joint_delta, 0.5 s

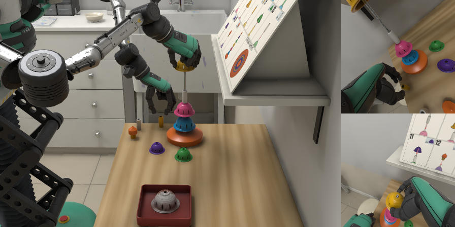R joints 75 31 -65 96 51 -66 70, 588 6 262, 1 44 -90, 100 -1 0, 28, tips 15 17 124, 15 75 126, 6 45 63, -10 43 56, -22 42 51. L joints 101 33 -125 108 38 -56 101, 503 85 65, 1 0 -100, -100 1 -1, 26, tips 15 -26 124, 23 -67 126, 6 -68 125, -10 -40 66, -22 -39 60. Torso joints 258. Base. Camera 590 -1102 653, -4 89 -45, 100 4 -1

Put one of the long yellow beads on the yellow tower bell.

R492502497501493506501485t501511498i501487498m500500500r500500500l501500500 L499500500499500500500501t500500500i500500500m500500500r500500500l500500500 B500500500
